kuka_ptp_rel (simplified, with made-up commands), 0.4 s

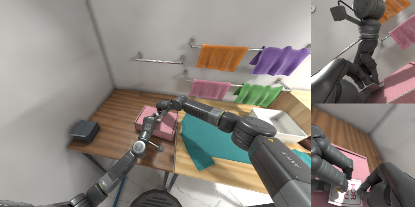R joints 71 13 -89 64 75 -34 -1, 585 55 859, 8 11 -99, 60 79 14, 0, tips 8 46 122, 18 47 124, 6 43 70, -10 41 62, -22 40 56. L joints 4 13 -32 98 101 24 -90, 520 73 870, 83 -14 -55, -54 9 -84, 8, tips 15 -35 124, 24 -58 125, 6 -59 125, -10 -43 57, -22 -42 52. Torso joints 329. Base. Head 8 42. Camera 82 12 1426, 72 10 -68, 14 -99 0

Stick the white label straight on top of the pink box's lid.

R: PTP_REL {A1 -0.05, A2 0.09, A3 -0.01, A4 0.08, A5 -0.04, A6 0.05, A7 0.00}
R: SET_thumb({thumb_x -1.1, thumb_y -1.6, thumb_z 0.0})
R: SET_index({index_x 0.1, index_y 0.7, index_z 1.2})
R: SET_middle({middle_x 0.0, middle_y -0.5, middle_z 2.5})
R: SET_ring({ring_x 0.0, ring_y 0.0, ring_z 3.5})
R: SET_little({little_x 0.3, little_y -1.0, little_z 2.3})
L: GRIP(19.8)
L: SET_thumb({thumb_x -0.2, thumb_y 3.0, thumb_z 0.0})
L: SET_ring({ring_x 0.1, ring_y 2.8, ring_z 7.0})
L: SET_little({little_x 0.6, little_y 2.1, little_z 3.8})
